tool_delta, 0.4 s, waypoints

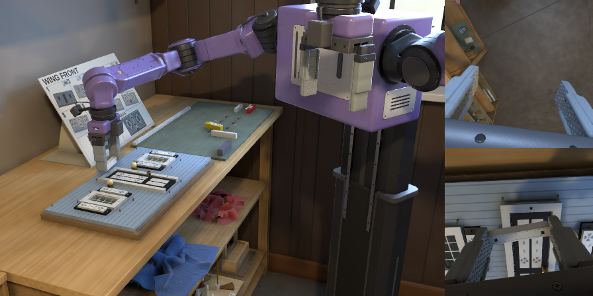R -312 517 1208, 1 100 0, 23 0 97, 69. L 168 204 731, 0 100 0, 55 0 -83, 94. Base. Camera 600, 0 37 93, 100 1 0

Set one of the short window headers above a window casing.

R515401509500501516490 L500500500500500500500 B500500500
